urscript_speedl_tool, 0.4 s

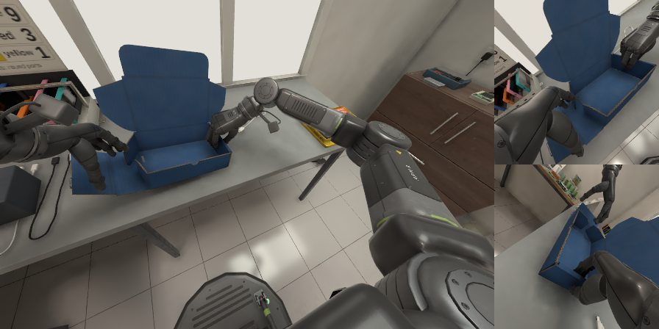R -56 405 392, -26 97 4, -89 -22 -41, 3, tips 13 37 124, 23 54 125, 7 56 124, -10 43 56, -22 42 51. L -260 314 220, 23 97 -1, 22 -6 -97, 94, tips -2 3 121, 21 -103 125, 3 -109 125, -10 -96 123, -28 -103 103. Base. Head -24 40. Camera 446, 8 79 61, 100 -9 0

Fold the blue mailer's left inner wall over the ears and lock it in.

speedl(in_tool([0.000, 0.000, 0.000, 0.00, 0.00, 0.00]), a=5) # right
rq_move(255) # right
set_thumb([0.000, 0.000, 0.000]) # right
set_index([0.000, 0.000, 0.000]) # right
set_middle([0.000, 0.000, 0.000]) # right
set_ring([0.000, 0.000, 0.000]) # right
set_little([0.000, 0.000, 0.000]) # right
speedl(in_tool([-0.103, 0.011, -0.051, 0.32, -0.14, 0.64]), a=5) # left
rq_move(9) # left
set_thumb([0.000, 0.000, 0.000]) # left
set_index([0.000, 0.000, 0.000]) # left
set_middle([0.000, 0.000, 0.000]) # left
set_ring([0.000, 0.000, 0.000]) # left
set_little([0.000, 0.000, 0.000]) # left
set_base([0.000, 0.000, 0.000])
set_head([0.00, 0.00])
